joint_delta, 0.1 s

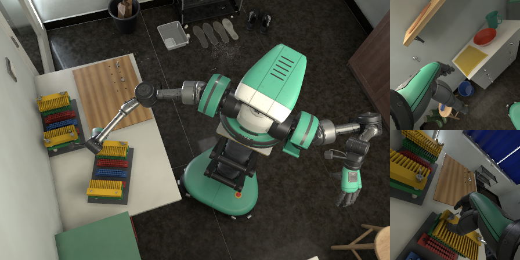R joints 53 71 -55 61 55 -109 135, 352 -652 145, 0 0 -100, -87 -50 0, 25, tips 14 20 125, 15 76 125, 6 44 74, -10 40 66, -22 39 60. L joints 93 129 -34 140 109 -98 44, 197 401 482, 1 0 -100, -87 -50 -1, 96, tips 15 12 123, 21 -106 124, 4 -106 125, -13 -107 122, -28 -104 102. Torso joints 334. Base. Camera 783 -35 1766, -40 -12 -91, -43 90 7

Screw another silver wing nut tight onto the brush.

R507506505510498487494501t500499499i500500500m500500500r500500500l500500500 L501501500500500500499500 B500500500
